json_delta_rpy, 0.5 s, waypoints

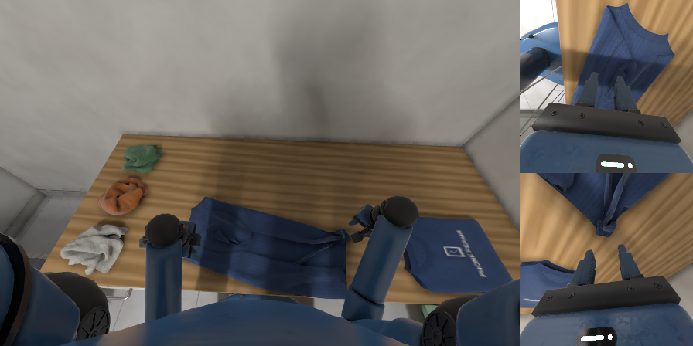R 382 -319 967, 20 0 -98, 67 73 14, 43. L 297 230 965, 15 0 -99, 99 0 15, 32. Base. Head 3 54. Camera 103 4 1650, 58 3 -81, 5 -100 0

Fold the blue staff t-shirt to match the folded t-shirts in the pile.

{"right": {"position": {"x": 10.6, "y": 6.1, "z": -28.7}, "rotation": {"roll": -4.0, "pitch": 5.0, "yaw": 32.0}}, "left": {"position": {"x": 0.0, "y": 0.0, "z": 0.6}}, "base": {"forward": 0.1, "left": 0.0, "turn_left": 0.0}, "head": {"pan": -0.1, "tilt": 0.0}}
